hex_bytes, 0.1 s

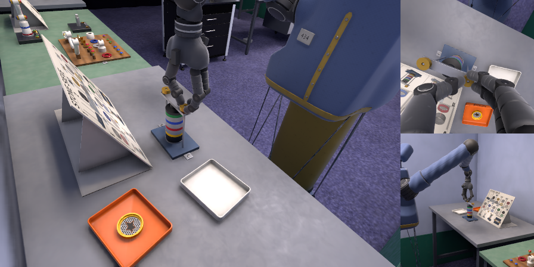R -12 346 535, 0 100 0, 81 0 -58, 7, tips 0 -15 173, 15 8 174, -15 20 179. Base. Camera 1347, 5 65 76, 100 -8 0

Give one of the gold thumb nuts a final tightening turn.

7F98078037F580783DFFF8007F280B80080080080082E81F800800800
